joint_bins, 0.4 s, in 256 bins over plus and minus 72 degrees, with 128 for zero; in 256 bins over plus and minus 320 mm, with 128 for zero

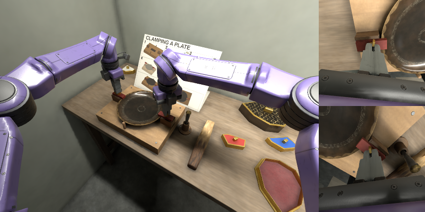R joints 113 13 73 80 83 101 7, 521 -5 120, 0 0 -100, 40 -92 0, 3. L joints 112 24 61 55 84 104 -52, 645 227 122, 0 0 -100, -70 -72 0, 3. Torso joints 634. Base. Head 3 46. Camera 130 4 552, 70 3 -72, 5 -100 0

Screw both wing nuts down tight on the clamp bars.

127 129 130 129 126 129 189 117 129 128 127 129 129 127 69 117 128 128 128 128 128 128
